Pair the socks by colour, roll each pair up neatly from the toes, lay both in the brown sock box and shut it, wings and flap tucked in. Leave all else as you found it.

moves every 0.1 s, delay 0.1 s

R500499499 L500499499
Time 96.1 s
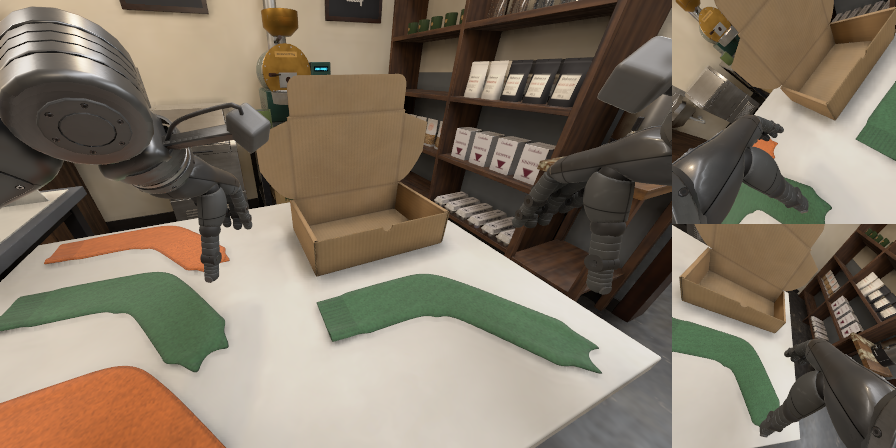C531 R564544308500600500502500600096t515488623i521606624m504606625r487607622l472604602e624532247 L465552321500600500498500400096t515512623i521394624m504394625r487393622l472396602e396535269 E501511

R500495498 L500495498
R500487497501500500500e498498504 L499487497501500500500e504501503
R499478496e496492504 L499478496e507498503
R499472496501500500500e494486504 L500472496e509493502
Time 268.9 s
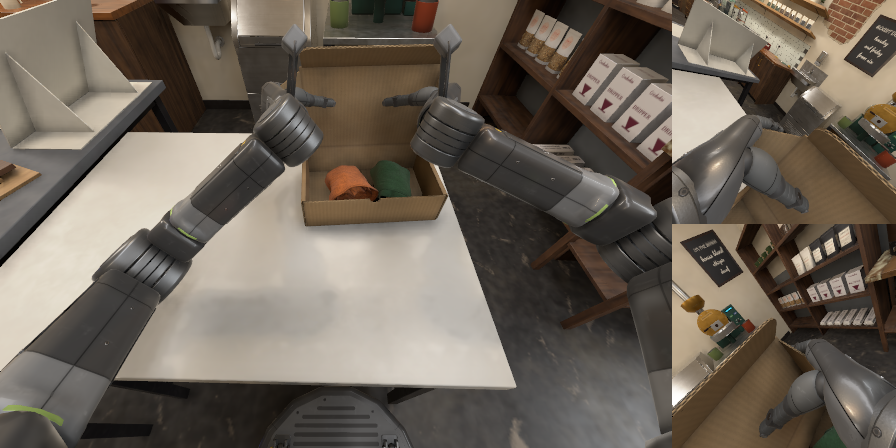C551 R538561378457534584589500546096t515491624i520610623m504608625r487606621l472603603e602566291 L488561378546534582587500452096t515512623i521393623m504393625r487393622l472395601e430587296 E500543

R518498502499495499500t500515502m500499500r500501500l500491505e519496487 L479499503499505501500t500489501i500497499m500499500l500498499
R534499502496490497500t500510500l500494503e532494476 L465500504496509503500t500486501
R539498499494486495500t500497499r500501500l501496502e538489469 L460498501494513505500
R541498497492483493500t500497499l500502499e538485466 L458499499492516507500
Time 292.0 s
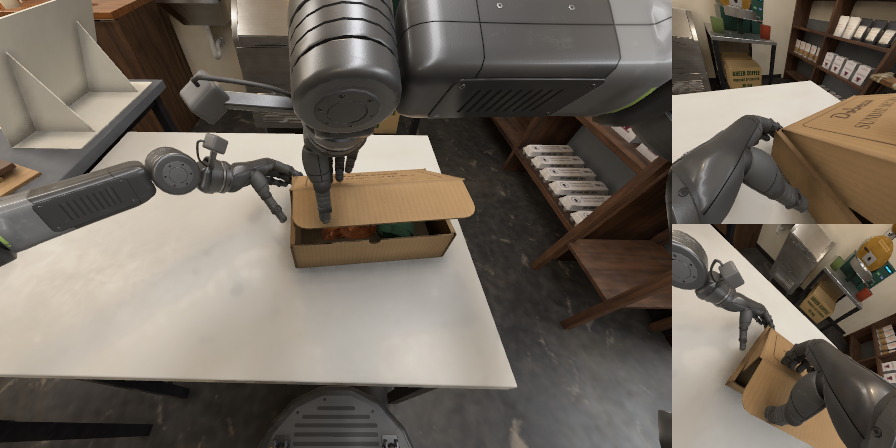C551 R498569314501600494490506599069t515505624i521588626m504589625r487589621l473591608e580521297 L478600346569570482475500403096t515512623i521394624m504394625r488393622l473399604e384559275 E500543

R501507500512500501500
R501507502512500501500
R501506503512500501500
R501506503511500501500m501500500
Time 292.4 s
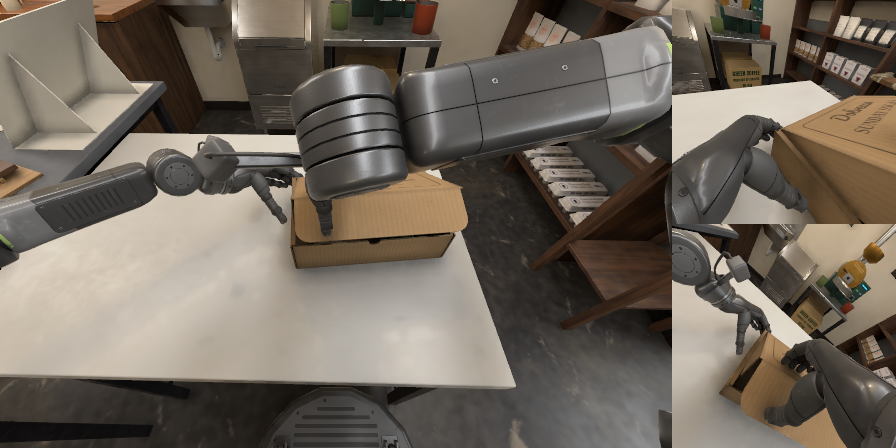C551 R498573316499599513490487599070t515503624i521588626m503589625r487589621l473591608e579521298 L478601346569570482475500403096t515512623i521394624m504394625r488393622l473399604e384560276 E500543

R501506503512500501500t499502500
R500506503512500501500 Li500501501
R500506504509500501500t499503500
R501506506506500501500
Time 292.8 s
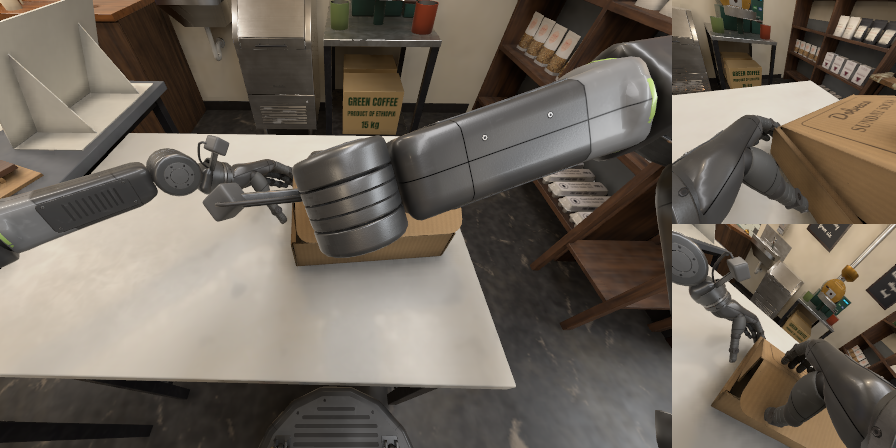C551 R497576318498596527490473596071t515503624i521588626m504589625r487589621l473591608e577522299 L478601346569570482475500403096t515512623i521392623m504394625r488393622l473399604e384560276 E500543

R501505508
R501504510500501500500t500505501e501503501 L502499498
R500504512498501500500e500501500 Li500503501
R500504512497500500500t501507501 Li500504501
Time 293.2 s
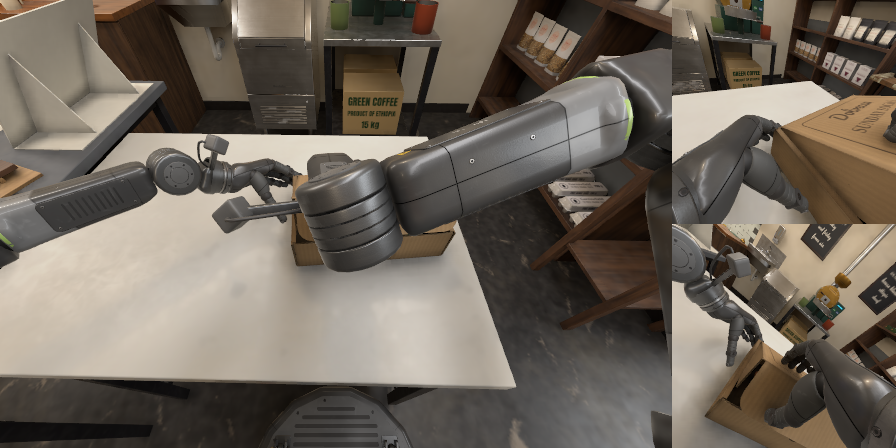C551 R497578321497596529491471595073t514501624i521588626m504589625r487589621l473591608e577523299 L478600346569570482475500403096t515512623i521392624m504394625r488393622l473399604e384560276 E500543

R500504511497500500500t501505501r500499500l500498501
R500504512497500500500t501508501i500497500m500498500r500495500l500494501
R500505512498500500500t501510501
R500505511498500500500 Li500503501
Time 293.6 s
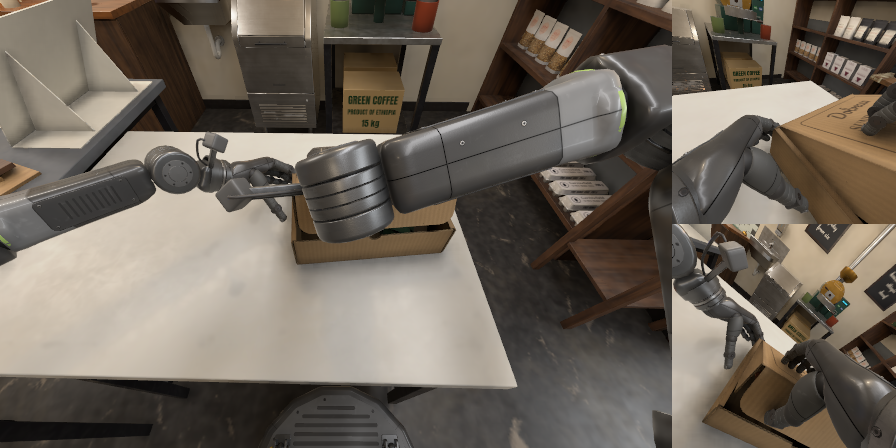C551 R497579325498597524491475596073t514500624i521588625m504588625r487586621l473587610e578525299 L478600346569570482475500403096t515512623i521394624m504394625r488393622l473399604e384559276 E500543

R501503507t502511500i500499500
Li500504501
Rt502509500i500499500 Li501505501
Li501506502
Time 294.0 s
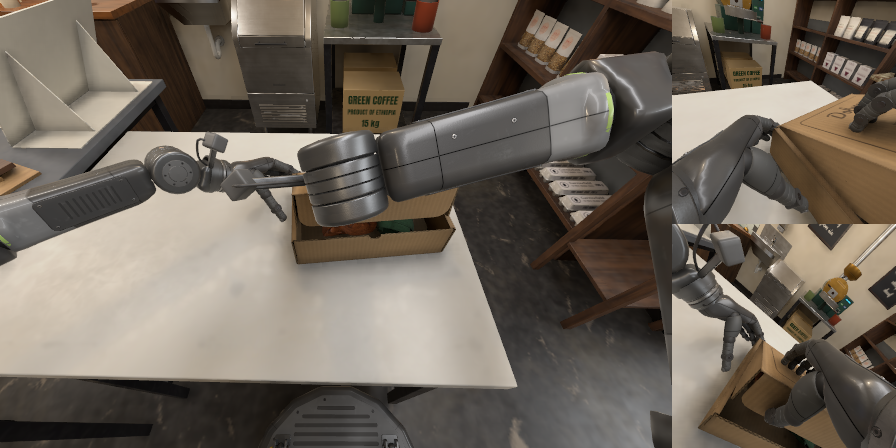C551 R497580328498597523491476597069t514503624i521587625m504587625r487584621l473585609e578525299 L478600346569570482475500403096t515512623i520394624m504394625r488393622l473399604e384559276 E500543

Li501509503
R501503500t501505500 Li500511504
R501507501502500500500t501504500i500501500
R502509499504500500500t501503500m500501500
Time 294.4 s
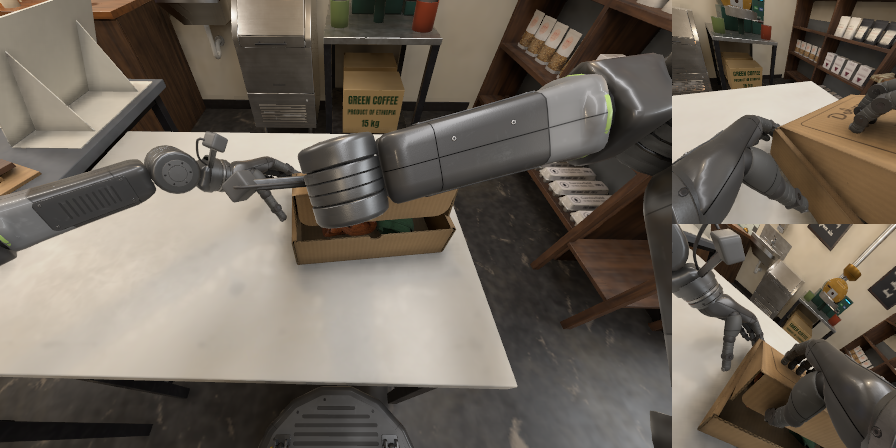C551 R497581328498597525490475596071t514501624i521587625m504587625r487584621l473585609e578526300 L478599346570570482475500403096t515512623i520398625m504394625r488393622l473399604e384559276 E500543

R502510497507500501500t501504501i500502500
R502509494508500501500t501503501 Li501506501
R502508493510500501500 Li501504500
R501506494508500501500t501507501i500499500 Li501501500
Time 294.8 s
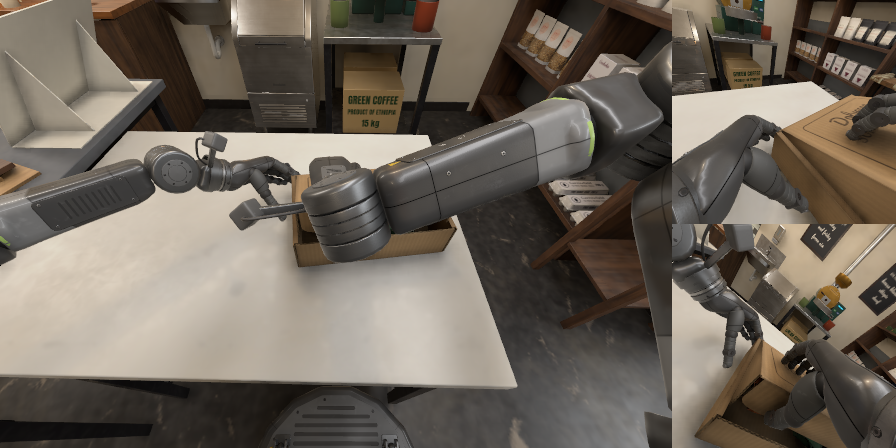C551 R497585326497594535490465593075t514499624i521589625m504588625r487584621l473585609e577528301 L478599346570570482475500403096t515512623i521403627m504394625r488393622l473399604e383559275 E500543

R501503496505500501500t502512501i500496500m500498500 Li501498499
Rt502516501i500494500m500497500 Li501495498
Rt502516500i500494500m500496500r500498500 Li501494498
R500500500t502512500i500494500m500496500r500497500l500499500 Li501492497
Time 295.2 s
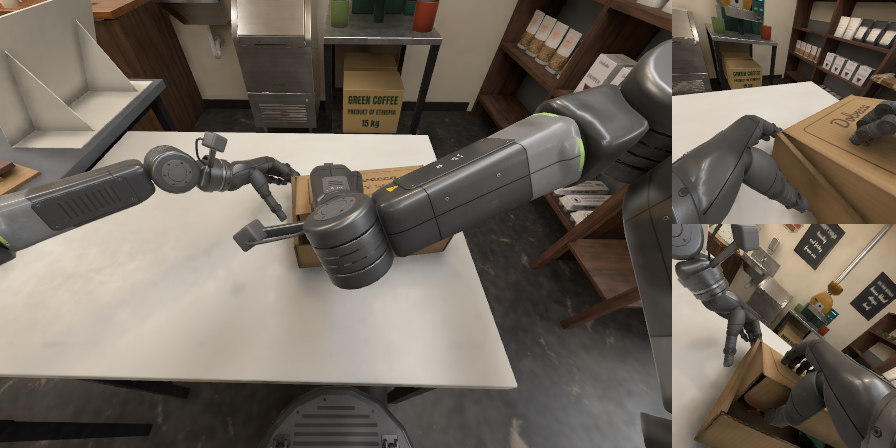C551 R497585326496592539491461592067t514506625i521587625m504588625r487584621l473585609e576529301 L478599346570570482475500403096t515512623i521402627m504394625r488393622l473399604e384559275 E500543

Rt501506500i500496500m500497500r500499500 Li501492497
Rt501503500i500498500m500498500 Li500492497
R501500499499500500500t501501500i500499500m500499500r500499500 Li500492497
R502498497492500499500t501501500e504494497 Li500492497
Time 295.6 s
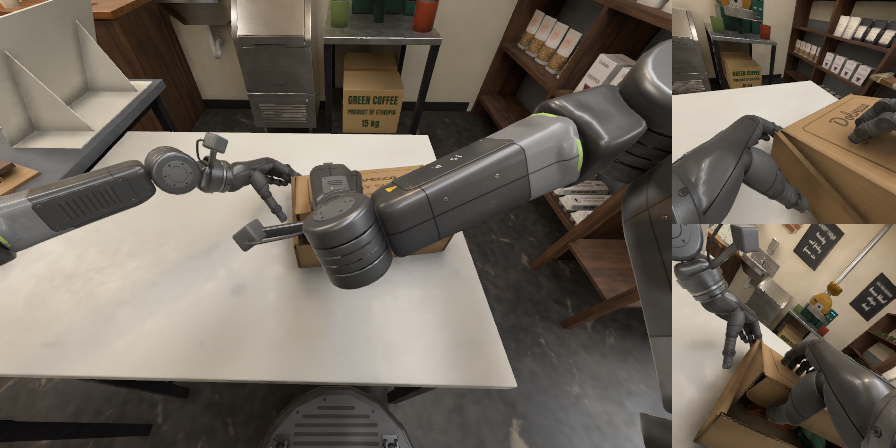C551 R497585326496592539491461592067t514506624i521587625m504587625r487584621l473584609e576529301 L478600346569570482475500403096t515512623i521397625m504394625r488393622l473398604e383559276 E500543

R502494495483499498500t501501500i500499500m500499500r500499500 Li500496499
R503492494477498498500t501502500i500499500 Li500499500
R503492493475498498500r500499500
R503492493475499497500t500505500
